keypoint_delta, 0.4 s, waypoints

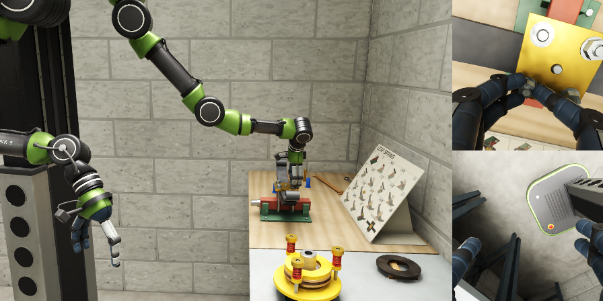R -291 418 755, -1 100 1, -83 -1 56, 103, tips 0 -61 145, 12 59 147, -12 59 147. L 269 454 1358, 1 100 -4, -10 4 99, 7, tips 0 14 144, 12 -10 146, -12 -10 146. Base. Camera 1435, 0 23 97, 100 -1 0

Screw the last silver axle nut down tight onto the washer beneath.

R500500500504500499496499503t500500500i500500499m500500499 L500503500504499494493500508t500484492i500516493m500513494 B500500500
